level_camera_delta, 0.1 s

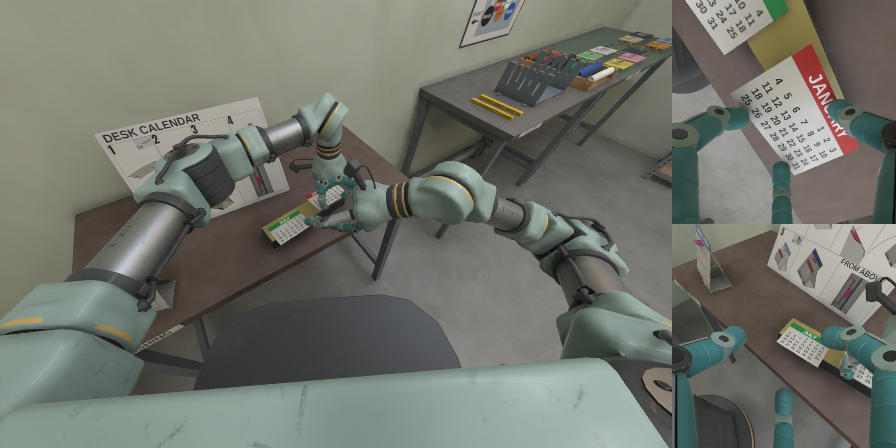R -27 365 304, -83 49 26, 47 38 79, 74, tips 0 -45 146, 38 22 146, -39 22 146. L -19 490 473, 0 100 0, -64 0 77, 72, tips 0 51 147, 34 -23 146, -34 -23 146. Base. Camera 585, 0 80 60, 100 0 0

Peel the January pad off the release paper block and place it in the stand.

R500500500500500500501t500500500i501500500m500501500 L481480485502508492485t500492499i496506499m504505499 B500500500
